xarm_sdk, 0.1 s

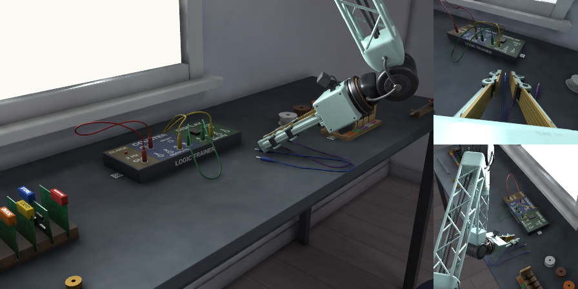R 437 -516 35, 27 -77 -57, -94 -33 -1, 27. Camera 1311 154 466, -66 -65 -37, -70 71 -1
arm.set_servo_cartesian([437.3, -516.2, 34.8, -179.4, -55.0, -71.2])
arm.set_gripper_position(128)

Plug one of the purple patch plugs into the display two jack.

arm.set_servo_cartesian([436.2, -513.4, 26.5, -179.5, -55.0, -71.2])
